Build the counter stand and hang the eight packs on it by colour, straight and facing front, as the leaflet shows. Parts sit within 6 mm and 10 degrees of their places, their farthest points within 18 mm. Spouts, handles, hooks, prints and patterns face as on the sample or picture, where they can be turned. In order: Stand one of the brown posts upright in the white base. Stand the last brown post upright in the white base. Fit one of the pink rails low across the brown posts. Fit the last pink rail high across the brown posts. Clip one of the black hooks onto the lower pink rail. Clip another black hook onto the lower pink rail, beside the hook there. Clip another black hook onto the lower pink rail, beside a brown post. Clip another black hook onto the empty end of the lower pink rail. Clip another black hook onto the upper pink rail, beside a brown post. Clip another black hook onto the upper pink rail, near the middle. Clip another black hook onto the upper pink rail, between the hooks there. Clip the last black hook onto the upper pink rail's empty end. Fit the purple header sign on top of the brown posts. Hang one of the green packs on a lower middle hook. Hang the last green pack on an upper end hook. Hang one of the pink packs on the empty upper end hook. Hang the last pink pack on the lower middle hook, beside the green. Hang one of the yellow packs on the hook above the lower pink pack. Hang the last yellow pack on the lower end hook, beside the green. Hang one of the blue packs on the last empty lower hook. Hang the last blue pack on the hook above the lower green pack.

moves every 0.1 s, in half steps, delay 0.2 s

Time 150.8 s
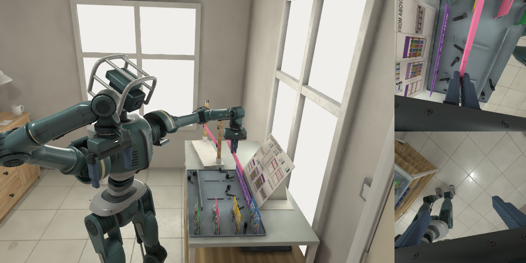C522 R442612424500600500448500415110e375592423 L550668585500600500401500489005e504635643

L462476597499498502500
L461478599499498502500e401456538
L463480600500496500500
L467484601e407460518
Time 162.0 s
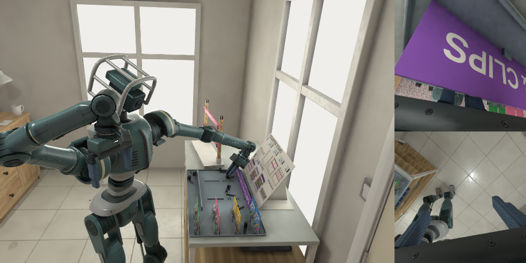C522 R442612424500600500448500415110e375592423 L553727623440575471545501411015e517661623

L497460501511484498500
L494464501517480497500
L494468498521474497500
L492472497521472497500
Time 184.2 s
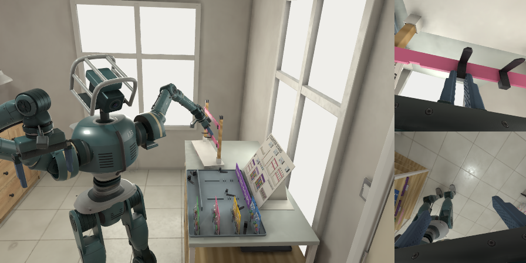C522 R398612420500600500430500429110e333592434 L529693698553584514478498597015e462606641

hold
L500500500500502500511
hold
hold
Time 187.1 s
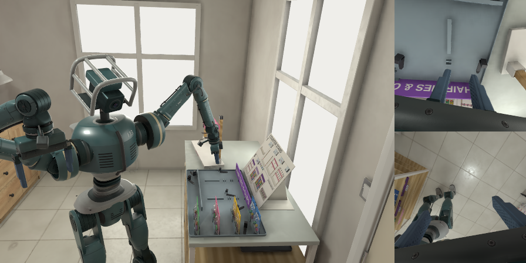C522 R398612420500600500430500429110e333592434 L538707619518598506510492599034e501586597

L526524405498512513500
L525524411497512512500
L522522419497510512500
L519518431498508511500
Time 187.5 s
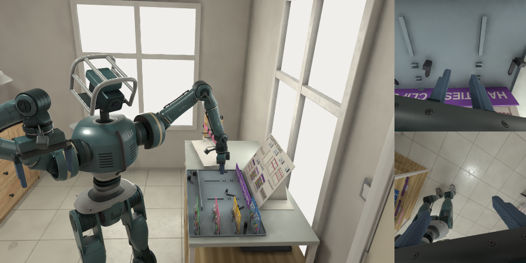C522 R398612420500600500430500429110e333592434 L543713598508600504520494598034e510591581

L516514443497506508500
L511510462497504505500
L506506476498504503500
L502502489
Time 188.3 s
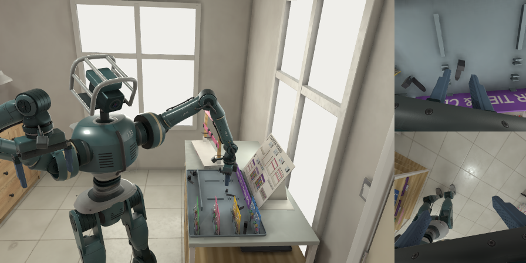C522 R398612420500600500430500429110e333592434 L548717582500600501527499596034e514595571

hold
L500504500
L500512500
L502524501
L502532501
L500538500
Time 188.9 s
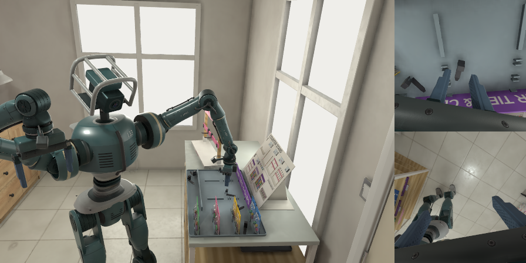C522 R398612420500600500430500429110e333592434 L548719582500600501527499596034e515597572

L500538500
L500532500
L500524500
L500516500
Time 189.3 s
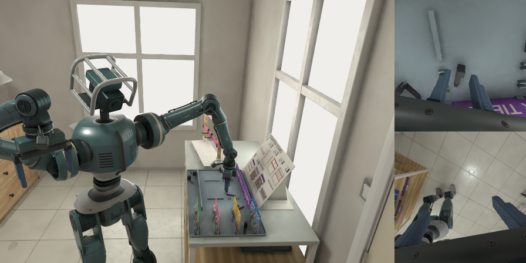C522 R398612420500600500430500429110e333592434 L548727582500600501527499596034e518604572

L500508500
hold
L500500500
L500500500500500500466
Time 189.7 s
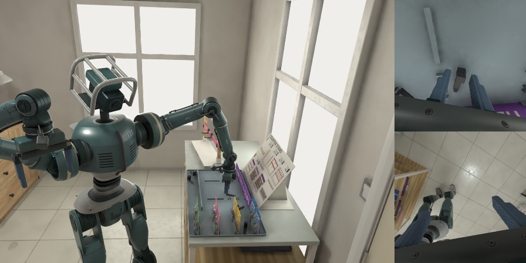C522 R398612420500600500430500429110e333592434 L548730582500600501527499596034e519606573

hold
hold
hold
hold
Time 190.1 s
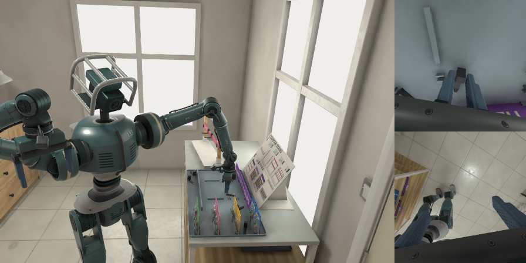C522 R398612420500600500430500429110e333592434 L548730582500600501527499596016e519606573

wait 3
L500492500
L500484500
L500474500500504500500
L499470502500510500500
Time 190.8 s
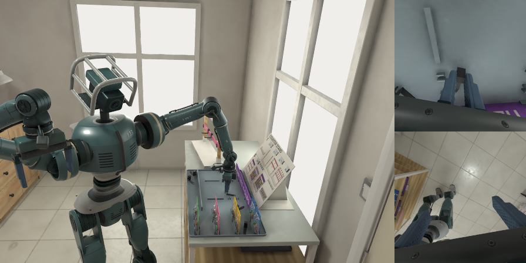C522 R398612420500600500430500429110e333592434 L548728582500600501527499596015e519604573

L499474504500518500500
L499480504500526500500
L498490506502532501500
L498496506502536501500
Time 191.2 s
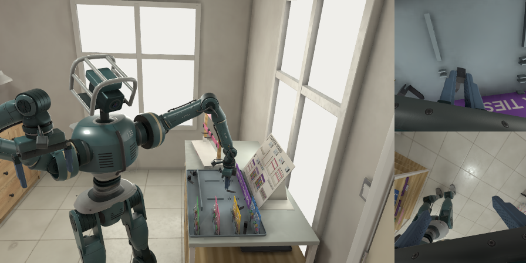C522 R398612420500600500430500429110e333592434 L548723583500600501539499592015e516600574

L497500508500538500500
L499500509500538500500
L497502512500538500500
L498500513500538500500
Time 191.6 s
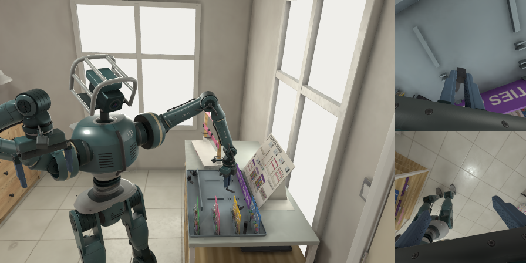C522 R398612420500600500430500429110e333592434 L547722585500600502563499578015e516599577

L497500512500538500500
L498500513500538500500
L497500515500536500500
L496500517500536500500
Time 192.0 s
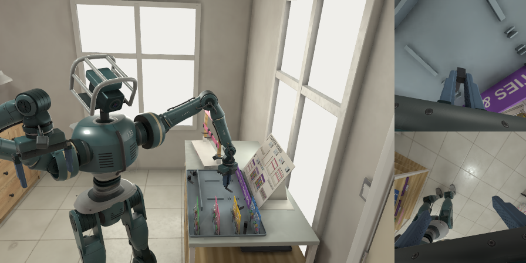C522 R398612420500600500430500429110e333592434 L547722587500600502582499557015e515599582

L496500517500538500500
L496500517500538500500
L495500518500538500500
L495500518500538500500
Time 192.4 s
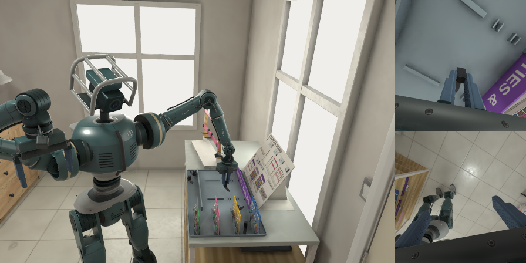C522 R398612420500600500430500429110e333592434 L546722591500600501595499532015e514599587

L496500521500538500500e490502534
L496500521500536500500e490504534
L496500521500536500500
L496500521500536500500
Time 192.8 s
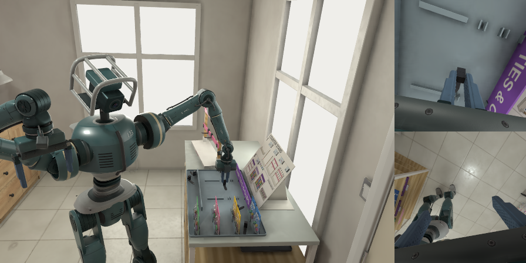C522 R398612420500600500430500429110e333592434 L545722595500600501600500505015e512600594

L495500523500538500500
L495500526500538500500
L495500526501538498500
L495500526501538498500
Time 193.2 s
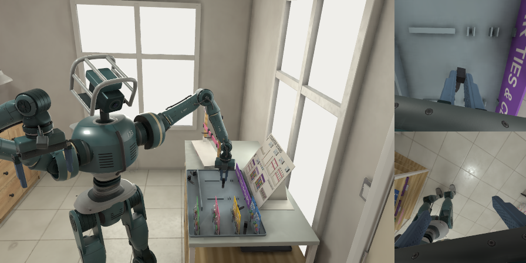C522 R398612420500600500430500429110e333592434 L544722600500600501597500477015e510600600

L494500524500538500500
L494500524500536500500
L494500527500536500500
L494500527502538501500
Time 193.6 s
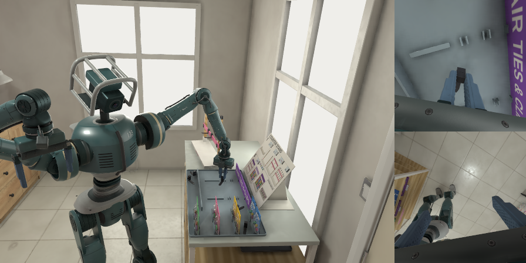C522 R398612420500600500430500429110e333592434 L543722605500600501587500451015e507601606

L494500527502538501500
L494500527500538500500
L493500529500538500500
L494500532500538500500
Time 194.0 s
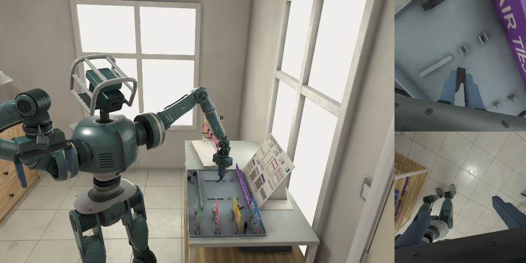C522 R398612420500600500430500429110e333592434 L541722611500600501570501429015e504602612

L494500532500536500500
L495500530500536500500
L494500532500538500500
L492500533500538500500
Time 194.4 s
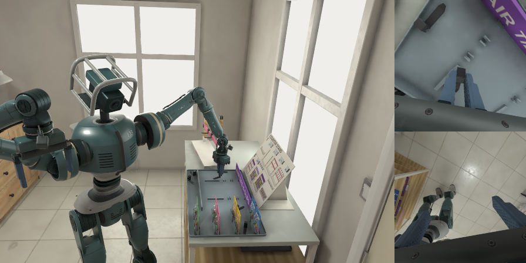C522 R398612420500600500430500429110e333592434 L540722618500600501548501412015e501603617

L492500533500538500500
L494500532500538500500
L493500529500534500500
L495500526500528500500
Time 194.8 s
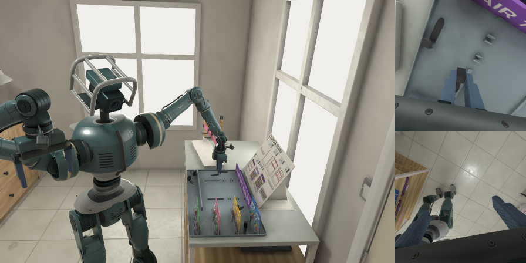C522 R398612420500600500430500429110e333592434 L538722625500600501522501402015e497605622

L495500518500520500500
L498500511500512500500
hold
L499500502500502500500
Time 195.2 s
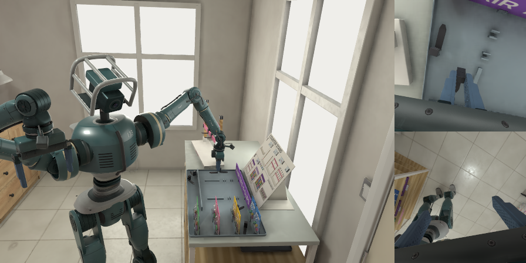C522 R398612420500600500430500429110e333592434 L537722629500600501506501400015e495605624

hold
hold
L502504501
L502510501502500501500
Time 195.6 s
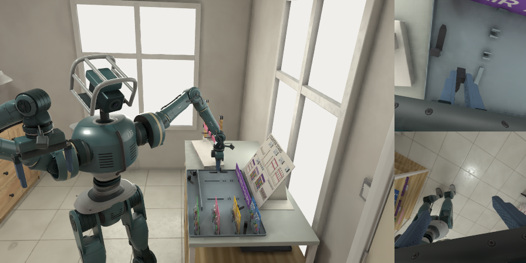C522 R398612420500600500430500429110e333592434 L537722629500600501505501400015e495606624

L500520500
L500526500503502499500
L500528500503502499500
L500524500
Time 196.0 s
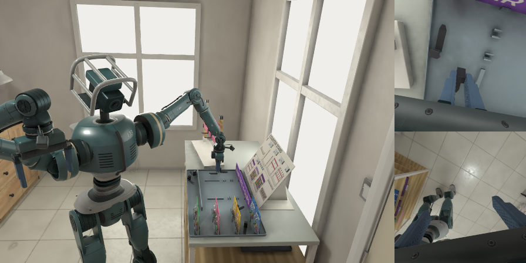C522 R398612420500600500430500429110e333592434 L537726629499600502505502400015e497608624

L500518500
L500510500
hold
hold
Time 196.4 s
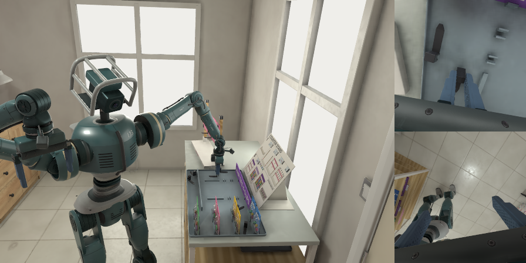C522 R398612420500600500430500429110e333592434 L537730629499600503504503400015e498611624

L500502500500500500511
hold
hold
hold
hold
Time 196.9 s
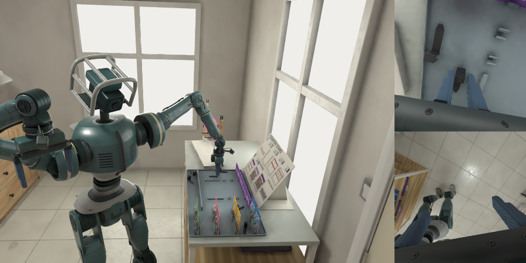C522 R398612420500600500430500429110e333592434 L537730629499600503504503400026e498611624

L500500500501500496500
L500500500500500488500
L500500500500500481500
L502500501502500475500
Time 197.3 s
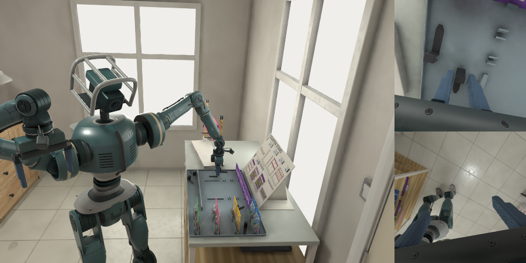C522 R398612420500600500430500429110e333592434 L537730629503600503504503400026e498610624

L502502501503500471500
L500502500500500467500
L500500500501500465500
L501500498501500465500
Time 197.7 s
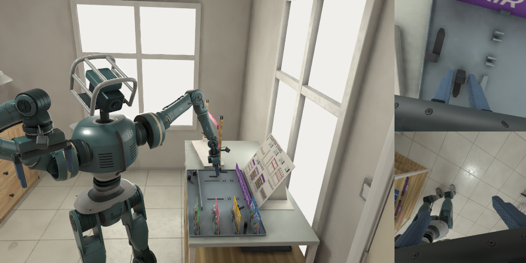C522 R398612420500600500430500429110e333592434 L537730629524597504504503400026e498607622

L501500498501500465500
L501498498500500464500
L500498500501500462500
L500498500503500463500
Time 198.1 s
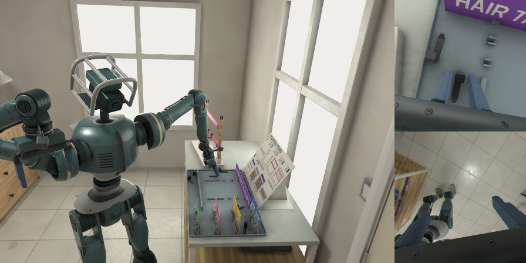C522 R398612420500600500430500429110e333592434 L537730629548588504505502400026e502608618

L501498503503500463500
L502496501501500465500
L498496499501500465500
L498496499502500468500
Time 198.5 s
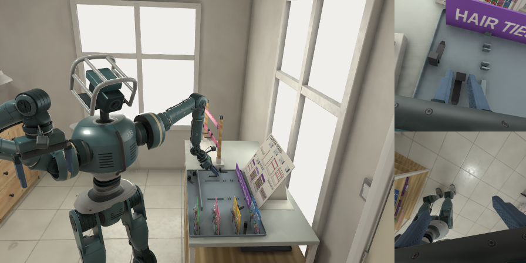C522 R398612420500600500430500429110e333592434 L537729629569572505505502400026e503615621

L498496499501500472500
L500496500501500477500
L500498500501500484500
L500500500
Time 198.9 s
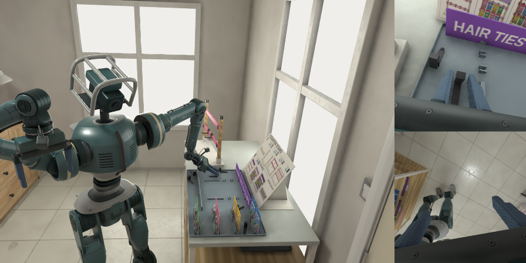C522 R398612420500600500430500429110e333592434 L537728629583556505505502400026e503623623

L500500500499500497500
hold
hold
hold
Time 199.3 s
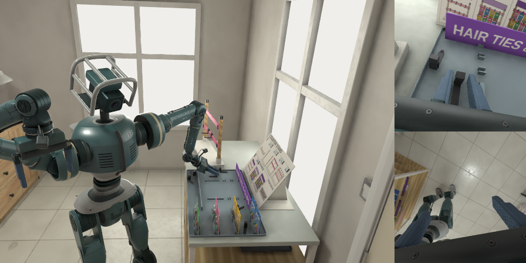C522 R398612420500600500430500429110e333592434 L537728629585553505505501400026e503625624

L500500500500502500500
hold
L500502500502502501500
hold
L498500499500502500474
hold
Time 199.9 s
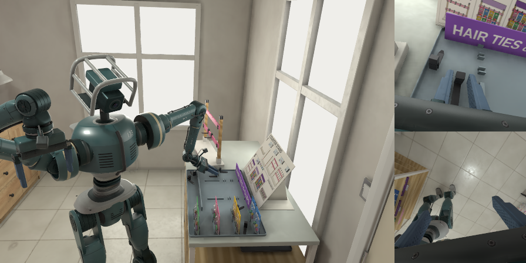C522 R398612420500600500430500429110e333592434 L537729629584553504504502400026e503625624

L500500500
hold
hold
hold
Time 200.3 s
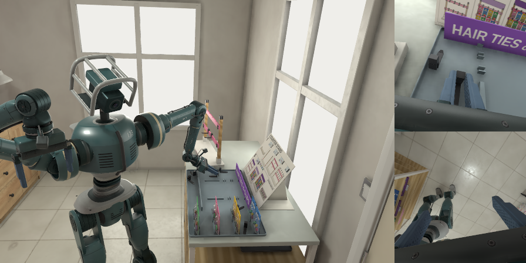C522 R398612420500600500430500429110e333592434 L537728628585553504503502400015e503625624

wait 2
L500494500
L500484500
L497470508500498500500
L495456518499498502500
L490444534499496504500
